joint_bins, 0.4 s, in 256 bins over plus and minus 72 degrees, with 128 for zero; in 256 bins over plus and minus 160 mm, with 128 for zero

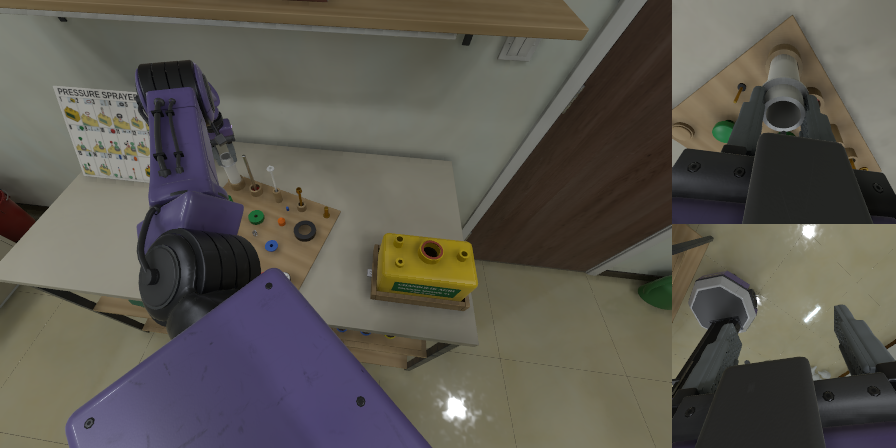R joints 153 6 -54 79 48 -96 -26, 416 -568 465, 0 0 -100, 0 -100 0, 94. L joints 125 62 -36 50 23 -66 16, 282 785 137, 0 0 -100, 93 -36 0, 37. Torso joints 824. Base. Head 48 56. Camera 98 53 748, 37 42 -83, 74 -67 0

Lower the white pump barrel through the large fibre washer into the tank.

128 128 128 128 128 128 128 255 161 109 99 158 128 133 117 88 128 128 128 128 128 128
